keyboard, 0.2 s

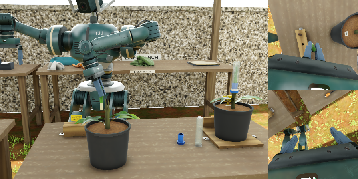R -631 178 1359, 0 100 0, -99 0 16, 110. L -140 286 1138, 33 94 -8, -25 0 -97, 12. Base. Camera 493, 0 23 97, 100 0 0

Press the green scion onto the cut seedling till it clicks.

L> d5 r16 s22 e8 x4
